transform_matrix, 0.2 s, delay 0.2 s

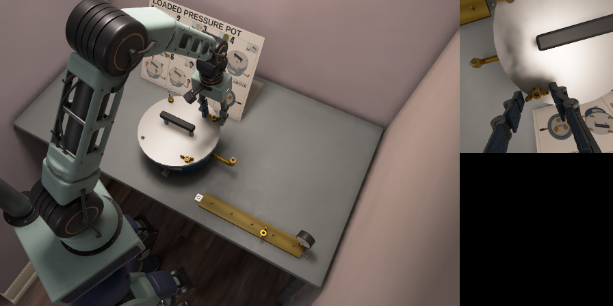R 479 116 149, 0 0 -100, -40 92 0, 49. Camera 124 -408 1072, 30 37 -88, 78 -62 0
matrix: -0.917 -0.399 -0.002 0.479 -0.399 0.917 0.002 0.116 0.001 0.003 -1.000 0.149; gripper: 0.049

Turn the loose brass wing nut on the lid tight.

matrix: -0.916 -0.401 -0.001 0.497 -0.401 0.916 0.002 0.125 0.000 0.003 -1.000 0.157
